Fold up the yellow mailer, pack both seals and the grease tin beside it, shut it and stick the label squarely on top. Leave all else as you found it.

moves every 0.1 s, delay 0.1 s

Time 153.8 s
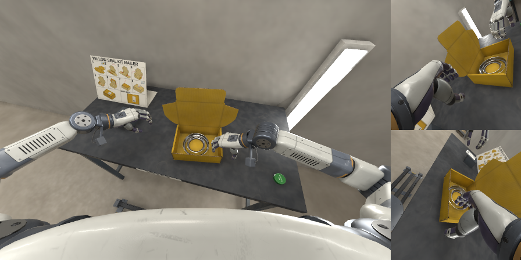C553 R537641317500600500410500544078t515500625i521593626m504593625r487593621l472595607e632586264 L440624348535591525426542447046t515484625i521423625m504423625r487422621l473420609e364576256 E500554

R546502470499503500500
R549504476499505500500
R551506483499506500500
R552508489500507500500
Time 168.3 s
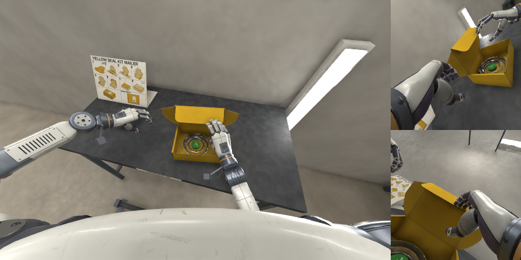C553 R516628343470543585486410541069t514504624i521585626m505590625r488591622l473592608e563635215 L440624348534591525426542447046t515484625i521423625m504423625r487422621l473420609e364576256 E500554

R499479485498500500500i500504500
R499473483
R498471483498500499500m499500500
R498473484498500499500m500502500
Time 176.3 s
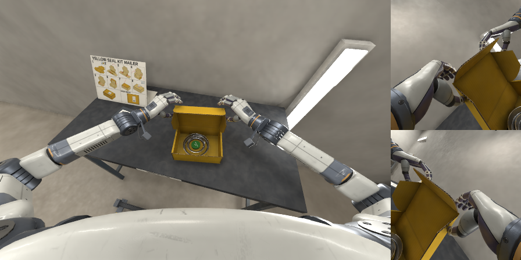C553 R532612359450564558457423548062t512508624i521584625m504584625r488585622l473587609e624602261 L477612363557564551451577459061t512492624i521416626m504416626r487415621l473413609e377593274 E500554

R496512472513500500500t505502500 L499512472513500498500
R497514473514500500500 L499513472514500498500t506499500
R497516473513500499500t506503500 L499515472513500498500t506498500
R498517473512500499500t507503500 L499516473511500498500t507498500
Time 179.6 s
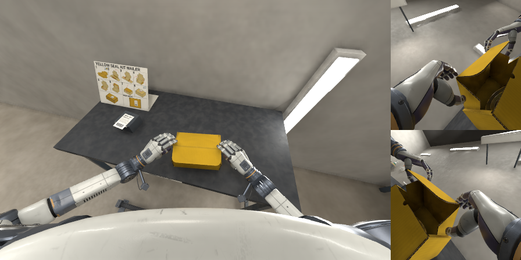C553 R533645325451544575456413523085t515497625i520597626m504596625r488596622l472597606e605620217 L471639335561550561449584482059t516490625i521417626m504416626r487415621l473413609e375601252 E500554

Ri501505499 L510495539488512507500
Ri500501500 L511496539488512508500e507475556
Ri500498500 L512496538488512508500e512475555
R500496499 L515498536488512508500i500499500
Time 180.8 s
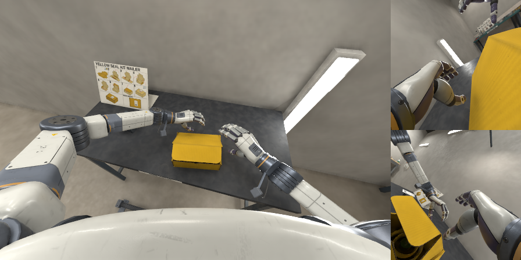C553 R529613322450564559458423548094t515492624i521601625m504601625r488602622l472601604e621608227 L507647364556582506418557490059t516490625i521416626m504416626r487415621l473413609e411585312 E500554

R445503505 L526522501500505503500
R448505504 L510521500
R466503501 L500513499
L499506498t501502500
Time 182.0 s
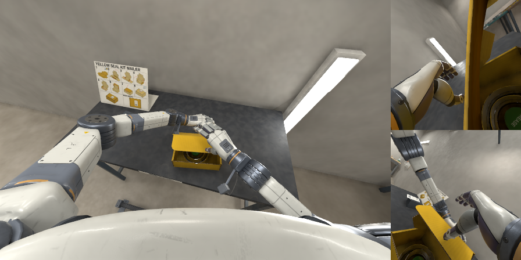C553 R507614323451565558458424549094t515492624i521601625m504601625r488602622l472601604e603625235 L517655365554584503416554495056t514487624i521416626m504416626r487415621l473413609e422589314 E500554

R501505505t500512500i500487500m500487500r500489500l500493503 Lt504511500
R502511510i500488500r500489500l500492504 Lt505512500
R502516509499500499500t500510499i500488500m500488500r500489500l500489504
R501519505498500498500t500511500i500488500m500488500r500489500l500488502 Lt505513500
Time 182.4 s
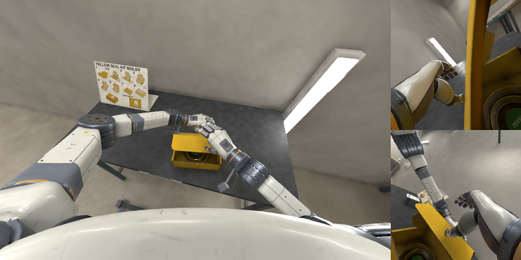C553 R508617326451565558458424549071t515504625i521589625m504589625r488591622l473592608e604625236 L517655365554584503416554495057t514488624i521416626m504416626r487415621l473413609e422589314 E500554

R500520503497500498500t500511500i500495500m500490500r500489500l500491501
R500521504497500497500t500505500i500495500m500495500r500496500l500496500 Lt505513499
R500520507497500497500t500503500m500498500r500496500l500498499 Lt505513499
R501519509497500497500t500501500 Lt505514499
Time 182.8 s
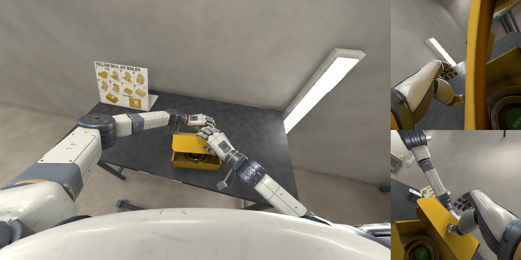C553 R508626327453569556455427552050t515515624i521580625m504579625r488581622l473582610e603625237 L517655365554584504416554496058t514489624i521416626m504416626r487415621l473413609e422589314 E500554

R501517510496500497500t501511498i500493499m500496499 Lt506514499
R501517510496500497500t501521496i500488498m500493499
R503518510497500498500t499497500i500501500m499500500
R506523508497500497500t498490502m500502501 Lt506514500
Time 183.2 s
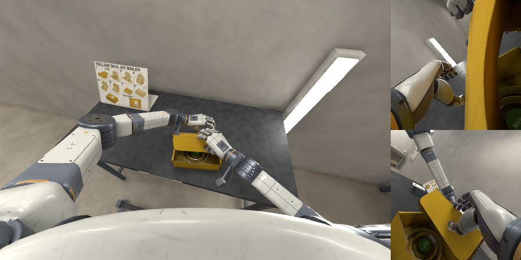C553 R508631330455572552453431555031t517528622i522573624m504575624r488579622l473580609e604624240 L517655365554584504416554496059t514490624i521416626m504416626r487415621l473413609e422589315 E500554

R506529505498501498500t497483503i498506502m500504501 Lt508514500
R504532501501502500500t497488501 Lt512513500
R502534497503502502500t498492500m500498500 Lt516513499
R501534496503502503500t498499499i496500500m500499499r500497500l500497500 Lt519512499
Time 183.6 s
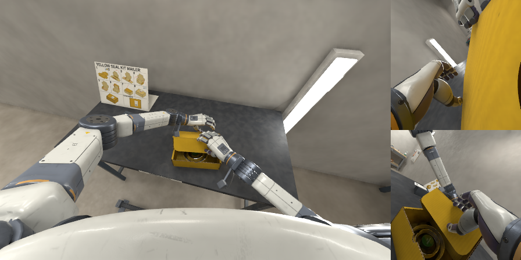C553 R509638328452569554454428552055t515513625i524582626m504583626r488579622l473580609e603625233 L517655366554584505416554497060t505491624i521416626m504416626r487415621l473413609e422589315 E500554

R501527500501502501500t500514499i497494500m500495499 Lt522512499
Rt502529495i497486498m500491498 Lt523512500
Rt503540489i496479497m500486498 Lt524511499
Rt502530490 Lt525510499
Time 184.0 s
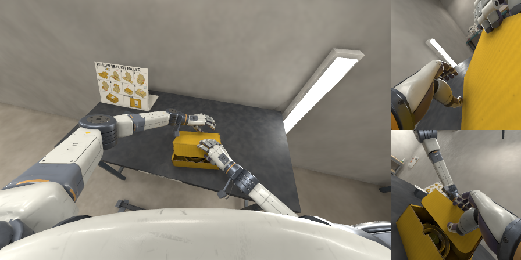C553 R509643325449564557457423547045t516523624i525581625m504583625r488576622l473578609e601625228 L517655367554584505416554497060t507491623i521416626m504416626r487415621l473413609e423589315 E500554

Rt500512496m500490499r500495500l500495500 Lt524509499
Rt497489505i496494500m500499500r500496500l499497501 Lt523508499
Ri497498501m500498501r500492500l500492500 Lt523506499
Rt496481508i498503502m500500501 Lt523505499
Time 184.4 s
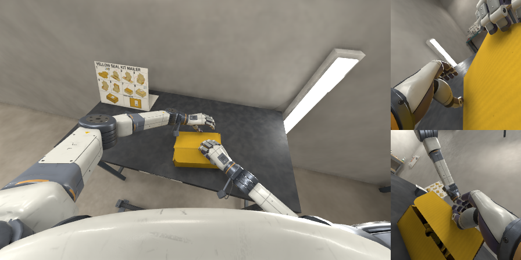C553 R509644325449565557457424549002t519551615i523565623m504570624r488573622l473574609e601625228 L517655367554584505416554497061t509492623i521416626m504416626r487415621l473413609e423589315 E500554

R502505509503502498500t496481509m500500501 Lt522504499
R500502506508500497500t496471508i498512502m500506500r500510499l500510500
R497502503513500498500t491469507i500509501m500506500r500509500l500510500 Lt522503500
R498504503516500498500t488467504i500509500m500506500r500509500l500509500 Lt520502500
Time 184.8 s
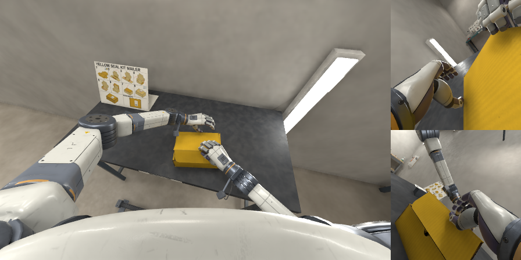C553 R509643324450561561455421542022t525535621i521571625m504573625r488573622l473574609e598626225 L516655366553584505416554497062t511493623i521416626m504416626r487415621l473413609e422589315 E500554

R500507503512501498500t486472502i500504500 Lt519502500
R502505505506501499500t485477500i500502500 Lt518502500
Rt484486499 L503505494t517502500
R503502507t483494499
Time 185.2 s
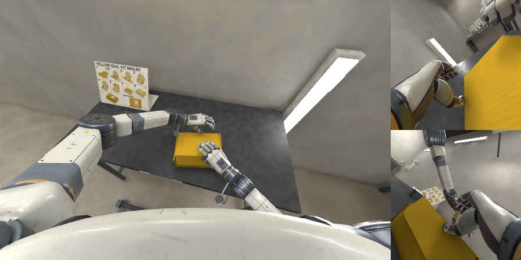C553 R508644324451554568455417533058t526505624i521577625m504578625r488578622l473580609e595627221 L516655366554584505416554497060t513490623i521416626m504416626r487415621l473413609e423589315 E500554

Rt481500500 Lt517502500
R500500501500500500500t478504500 L500501501500500500500
Rt479506500 Lt517502501
Rt478509499
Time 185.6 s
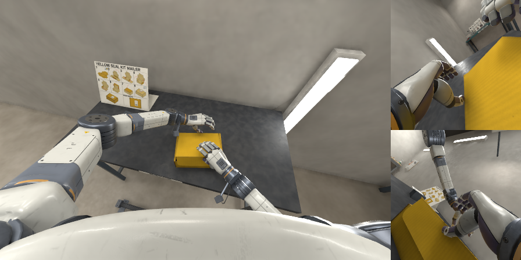C553 R508644323451555567455417535060t521503624i521578625m504578625r488578622l473580609e595627221 L516655367553585505415553497059t515490623i521416626m504416626r487415621l473413609e423589315 E500554

Rt483512498 L501501496
R501500504t484514498
Rt488515498
R501502506t491514498 Lt515500500
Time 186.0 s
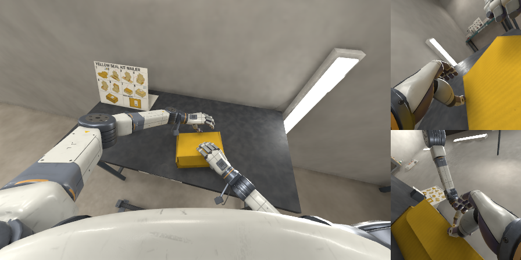C553 R508644322451555567456418535054t509509624i521578625m504578625r488578622l473580609e595627220 L516655368553585506415553498060t515491624i521416626m504416626r487415621l473413609e423588315 E500554

R501507508510499499500t494513498
R501514509517499498500t496512499
R501519507516499498500t497509499
R499520503509500499500t497504500 Lt522497500
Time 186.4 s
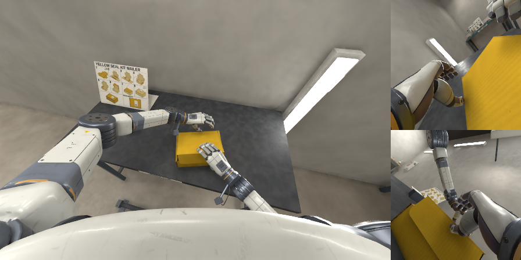C553 R509646323451549573454415526043t509520623i521578625m504578625r488578622l473580609e592628219 L515655368553585507415553498062t509493624i521416626m504416626r487415621l473413609e422588315 E500554

R499519501499500500500t498497501 Lt524496500
R498517500490499501500t500490503 Lt525496500
R498514499485499502500t502487503 Lt525495500
R498511498484499502500t503487503 Lt525495500
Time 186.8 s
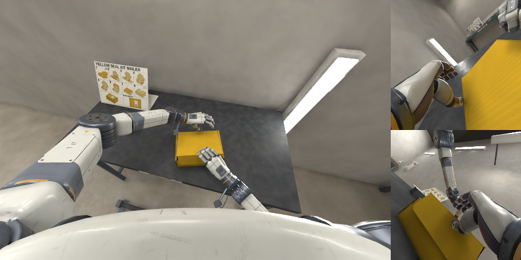C553 R509654321452552571454416529037t508526623i521578625m504578625r488578622l473580609e591628217 L515655368553585506415553498062t510493624i521416626m504416626r487415621l473413609e423588314 E500554

R499507499489499501500t502490501 Lt523495499
Rt501490501
hold
Rt497495500 Lt514500499
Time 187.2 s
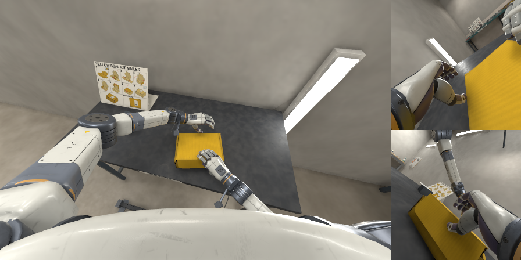C553 R508656319451560563454421540047t517516625i521578625m504578625r488578622l473580609e594627219 L516655367553585506415553498057t520488625i521416626m504416626r487415621l473413609e423588314 E500554

Rt495498500 Lt512501499
R500500502t494499500 Lt511502499
R499499502 L502502498498495500500t510503499
R498497503t493501499 L503502501498491500500t508503499
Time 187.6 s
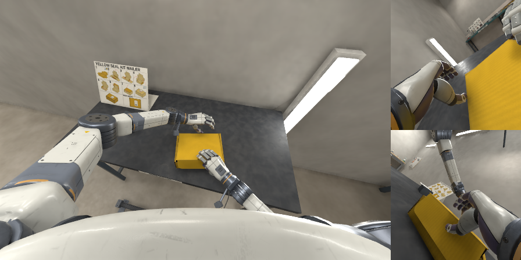C553 R508656319451560563454421541051t518512625i521578625m504578625r488578622l473580609e594627219 L516655368553585507415553495058t522489624i521416626m504416626r487415621l473413609e422588314 E500554

R499492504t493502499 Lt507503500
R500487505t493504499 L502502499499497499500t505502500
R501483506t493506499 Lt504502500
R501481507t493508499 Lt502502500
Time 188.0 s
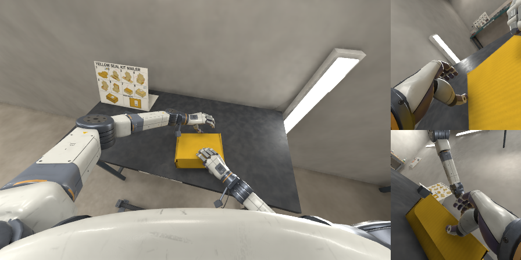C553 R508652320451560563454421541052t516510625i521578625m504578625r488578622l473580609e595627220 L517655369552585509416553490060t522491624i521416626m504416626r487415621l473413609e421589314 E500554

R501481508t493508499 Lt501502500
R500481509t494507499 Lt500502501
R500482510t495507499 Lt500502501
R500483511 Lt500502500
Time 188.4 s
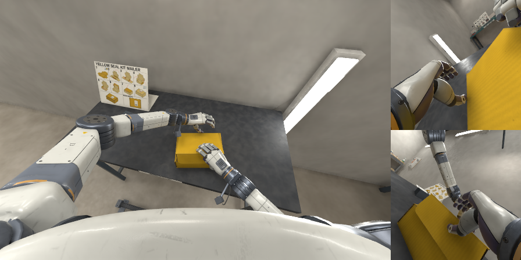C553 R508645322451560563454421541048t514514624i521578625m504578625r488578622l473580609e597626222 L517655369552585509416553490060t519491625i521416626m504416626r487415621l473413609e421589314 E500554

R500488512t496506500
R500493513t497504500 Lt501503500
R500498513t498503500 Lt501503500
R500500511t499501500 Lt501503500
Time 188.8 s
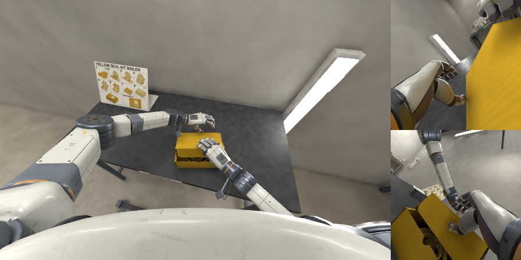C553 R508641327451560563454421540044t512519624i521578625m504578625r488578622l473580609e599627228 L517655368552585509416553490060t516490624i521416626m504416626r487415621l473413609e421589314 E500554

R500501508 Lt501503500
Rt499500500
Rt499499500
hold
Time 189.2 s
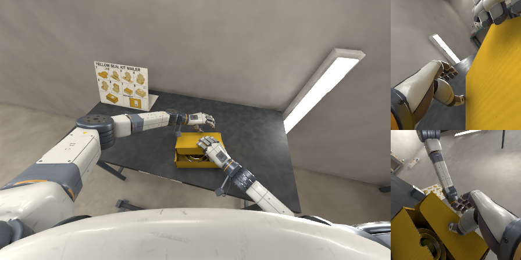C553 R508641328451560563454421540045t514518624i521578625m504578625r488578622l473580609e599627229 L517655368552585509416553490060t515490624i521416626m504416626r487415621l473413609e421589314 E500554

Rt499499500
R500505500t498499500
R500511497
R500515494t498499500
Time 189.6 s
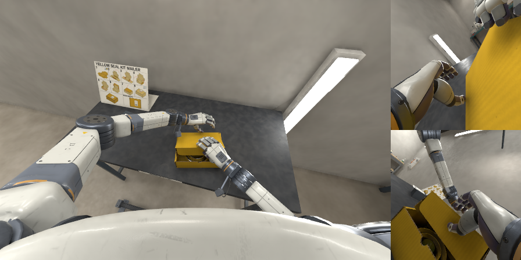C553 R508642327451560563454421540046t515517624i521578625m504578625r488578622l473580609e599627229 L517655368552585509416553490060t515490624i521416626m504416626r487415621l473413609e421589314 E500554

R500515494
R500516494
R500516495t498499500
R500514496 Lt501504500
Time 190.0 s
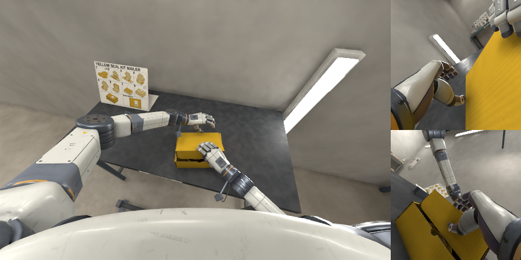C553 R508649324451560563455420540046t515517624i521578625m504578625r488578622l473580609e596627224 L517655368552585509416553490060t515490624i521416626m504416626r487415621l473413609e421589314 E500554

R500512497499500500500t498498500
R501508499495499498500
R503505501491497496500 L499503500
R505503503489496496500
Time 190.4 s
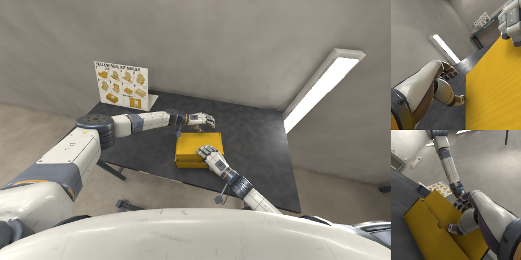C553 R508653323451565558452424544048t515515624i521579625m504578625r488578622l473580609e599626226 L517655368552585509416553490060t515490624i521416626m504416626r487415621l473413609e421589314 E500554

R505503502488496495500i500498500
R504503499487498492500t499500500
R502503495487499489500t501501500
R500509492489500489500i500496500
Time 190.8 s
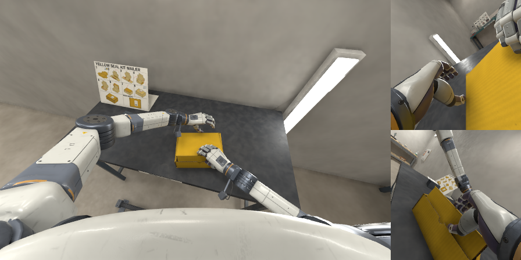C553 R510654322456578545444437554049t513515624i521580625m504578625r488578622l473580609e607622234 L517655368552585509416553490059t516490624i521416626m504416626r487415621l473413609e421589314 E500554

R500515493492500492500
R500519495495500496500t501501500i500496500 Lt499504500
R500520498
R500516499i500496500 Lt498505500
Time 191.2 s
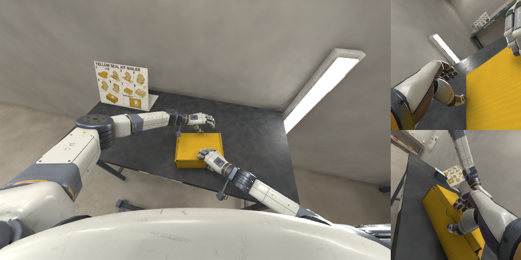C553 R510662319464586537438448560047t515516624i521578626m504578625r488578622l473580609e608621238 L517655368552585509416553490060t517490624i521416626m504416626r487415621l473413609e421589314 E500554

R500511501
Lt497505500
hold
Ri499499500
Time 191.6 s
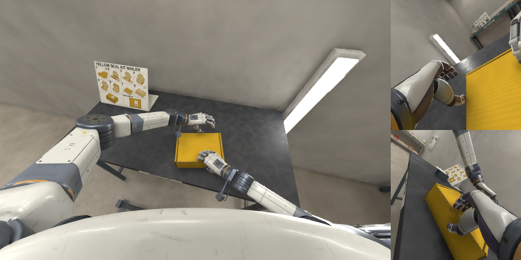C553 R510664319464586537438448559046t515516624i521576626m504578625r488578622l473580609e607622238 L517655368552585509416553490060t516491624i521416626m504416626r487415621l473413609e421589314 E500554

hold
Rt500503500i500498499r500498500l500498500 L498501500t498498500i500503499m500505499r500505500l500505500
R502493500t501506499i500495499m500499500r500493500l500494500 L490486497t499489500i500511499m500512499r500512500l500512500
R503484499t501507499m500498500l500494500 L479468494501498499500t499489500i500511500m500512500r500512500l500512500
R502478498t500507499m500498500r500500499l500501500 L465467494501495498500t500489500i500512500m500510500r500510500l500510500
R501477496t500498501i500503501r500503500l500503500 L454480494502493497500t500497500i500504500
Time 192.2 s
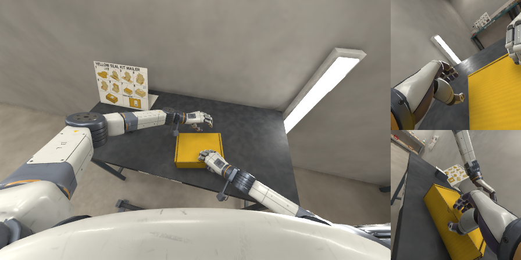C553 R511660318464586537438449560038t516522623i521572625m504577625r488572622l473574609e609620238 L511647366553584511416554488040t515481625i521426625m504427625r487427622l473425609e408582311 E500554

R502477497m500499500 L447492496502491496500t500497500i500504500r500503500
R503478498 L446499498502489496500t500501500i500501500m501500500
R506479502500499500500 L446502500502489496500t501492498i500505499m500502499
R508481504500497501500 L446502499503489496500t500497500i500501500m500501500
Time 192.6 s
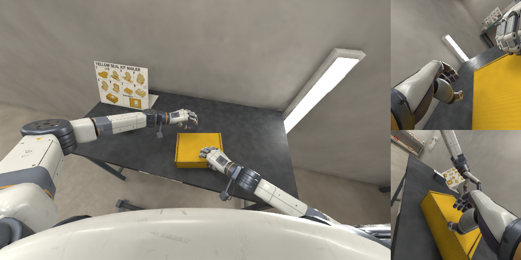C553 R512652317464586537438448560041t515520624i521575626m504576625r488576622l473578609e613618239 L492643365554582519421558480033t515478625i521430625m504431625r487430621l473429609e394583302 E500554

R510485509501495502500 L447502498503489496500t501491498i500504499m500502499
R512490513502494502500 L447502499503489497500t500501501i500498501m500499501
R514494516502494503500 L447502499502489497500
R515496517502493503500 L446502500502489496500
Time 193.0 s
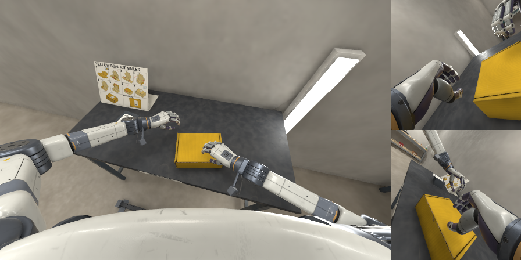C553 R516645321460584536436446555041t515519625i521575626m504575625r488576622l473578609e620610246 L469644365554578532428563470024t516472623i521433625m504432625r488431621l473429609e381587286 E500554

R515497517501493503500 L447503499503489496500
R516496518501493503500 L446503499503489496500
R515496517502493503500 L446502499503489496500
R515496517502493503500 L447501500502489497500
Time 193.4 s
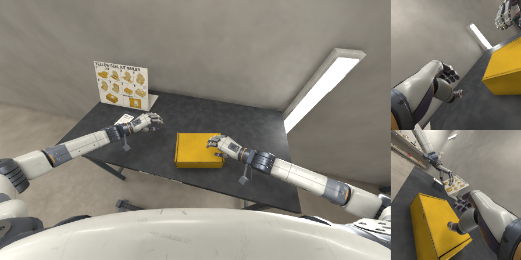C553 R523643329452581533433442546041t515519625i521575626m504575625r488576622l473578609e629594261 L443645365552573545438568461029t515475625i521431626m504431625r488431621l473429609e372588269 E500554

R515497517501494503500 L448502499502489497500
R516496518501494503500 L447502499503489497500
R515496517502493503500 L447503499503489496500
R515496517502493503500 L447502500503489496500e495496489
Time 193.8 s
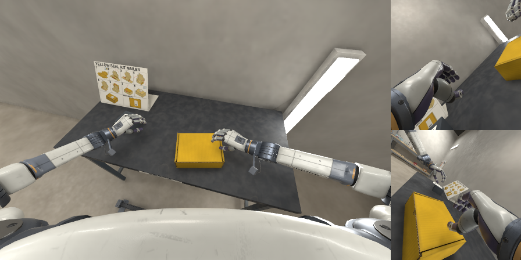C553 R529641336445578530432437538041t515519625i521575626m504575625r488576622l473578609e631582271 L420645364547568556449573454029t515475625i521431626m504431625r488431621l473429609e369587261 E500554

R514497517501493503500 L448502499503489497500
R515497518501493503500 L446502499502489497500
R515496517502493503500 L447503499502489496500
R514496517502493503500 L447502500503489496500
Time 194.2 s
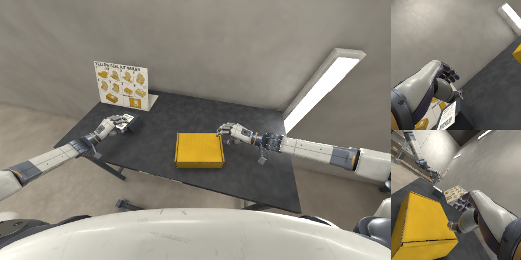C553 R535639343439575526431433529041t515519625i521575626m504575625r488576622l473578609e630577277 L397645364541564565460577450029t515475625i521431626m504431625r488431621l473429609e368586257 E500554

R514496516502493502500 L449502500503489497500
R514496517501493502500 L451503503502489497500
R514496518501493503500 L465510512502491498500
R514497517502493503500 L482515522502494499500
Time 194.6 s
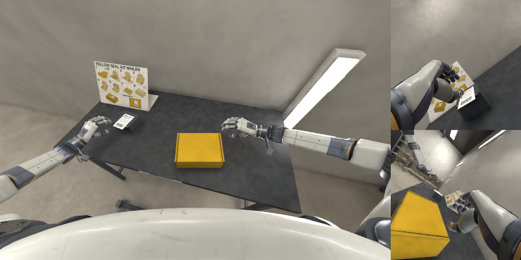C553 R541637350433572521431430520041t515519625i521575626m504575625r488576622l473578609e627576283 L375646365533559573473580447029t515475625i521431626m504431625r487431621l473429609e370590259 E500554

R510499511 L496513519500497499500
R504500505500499501500 L500505509
hold
hold
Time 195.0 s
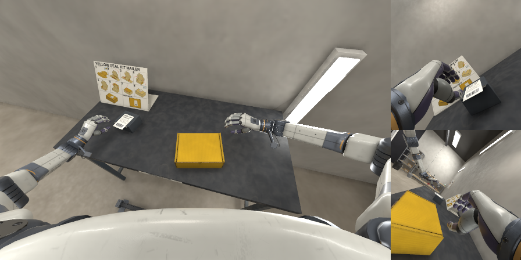C553 R544637353431570518432428516041t515519625i521575626m504575625r488576622l473578609e626576284 L373651370531559575476581447029t515475625i521431626m504431625r487431621l473429609e373594263 E500554

hold
hold
R500501502 L500501502
R500501502
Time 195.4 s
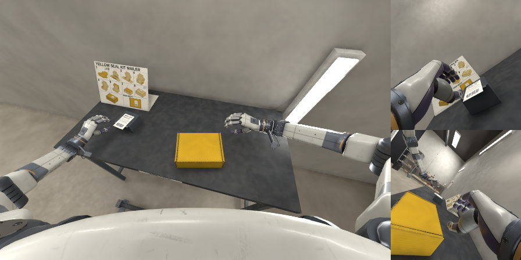C553 R544636354431570519432428516041t515519625i521575626m504575625r488576622l473578609e626576285 L373650371531558575476581447029t515475625i521431626m504431625r487431621l473429609e374594264 E500554

hold
L500500500
hold
hold
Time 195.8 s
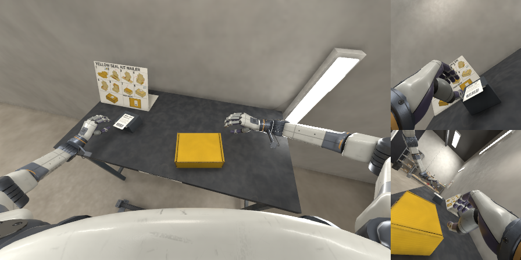C553 R544637354431570519432428516041t515519625i521575626m504575625r488576622l473578609e626576285 L373650371531558575475581447029t515475625i521431626m504431625r487431621l473429609e374594264 E500554

R500502500 L500502500
R500508500e500509500 L500508500e500507501
R500516500e500517500 L500516500e500516501
R500523500e499522500 L500523500e501522501
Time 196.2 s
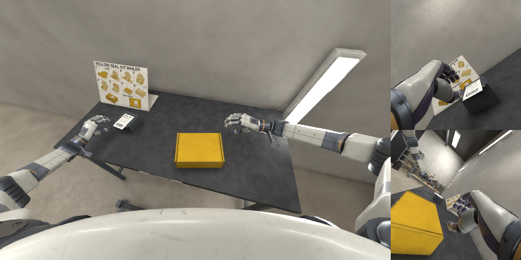C553 R544637354431570519432428516041t515519625i521575626m504575625r488576622l473578609e625578285 L373651371531559575475581447029t515475625i521431626m504431625r487431621l473429609e374596265 E500554

R500524501e499523501 L500524500e502523501
R500521500e500521500 L500521501e501521501
R500514500e501516499 L500515500e497516498
hold
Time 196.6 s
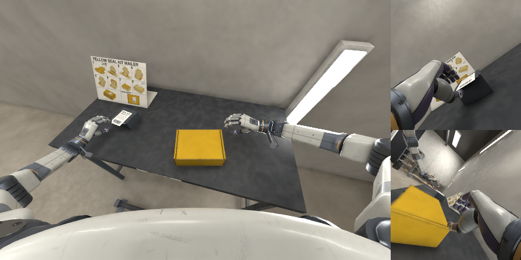C553 R544638354431570519432428516041t515519625i521575626m504575625r488576622l473578609e625577285 L373652371531559575475581447029t515475625i521431626m504431625r487431621l473429609e375595265 E500554

hold
R500500499
hold
hold
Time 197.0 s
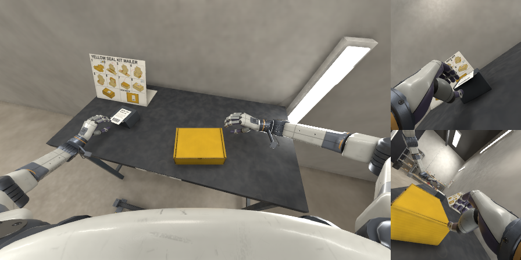C553 R544637354431570519432428516041t515519625i521575626m504575625r488576622l473578609e626577285 L373651371531558575476581447029t515475625i521431626m504431625r487431621l473429609e374594264 E500554

L507504508501499499500t500494500i500506500m500505500r500505500l500505500
L514507515501498498500
L515506519i500507500m500506500r500505500l500505500
L509502518t500495500i500507500m500506500r500505500l500505500
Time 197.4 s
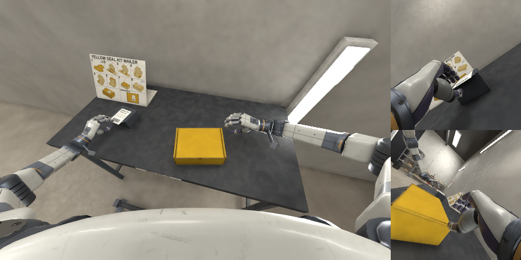C553 R544637354431570519432428516041t515519625i521575626m504575625r488576622l473578609e626577285 L376652374531557576477582447021t515471625i521435626m504434626r487434622l473432609e376597267 E500554

L505500512t500495500i500507500m500506500r500505500l500505500
Lt500495500i500507500m500506500r500505500l500505500
Lt500495500i500507500m500506500r500505500l500505500
Lt500495500i500507500m500506500r500505500l500505500
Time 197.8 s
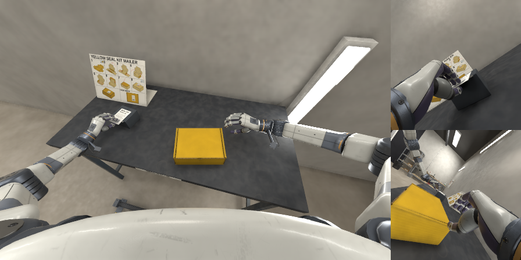C553 R544637354431570519432428516041t515519625i521575626m504575625r488576622l473578609e626577285 L378653379531557576478582447007t515465625i521444626m504442626r487441622l473439609e379598270 E500554

Lt500495500i500502499m500506500r500505500l500505500
Lt500493499i500502498m500501499r500505500l500505500
Lt500493498i500507498m500503498r500509500l500508500
Lt501490496i499509497m500504497r500507500
